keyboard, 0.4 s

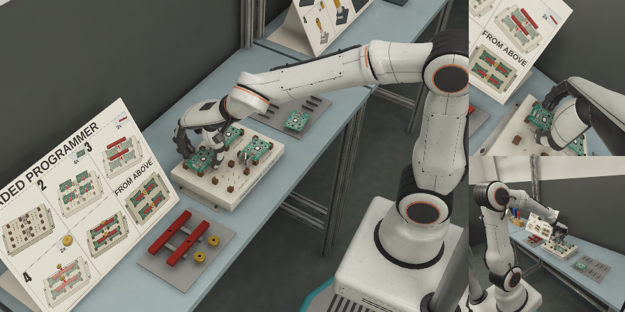R -87 1064 1043, -1 100 1, -84 -1 55, 59, tips 21 26 177, 33 107 178, 9 107 178, -14 57 94, -30 56 85. Base. Camera 1121, 0 71 70, 100 0 0

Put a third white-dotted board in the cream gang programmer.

> x12 thumb 0 -2 0 index 0 -3 0 middle 0 -6 0
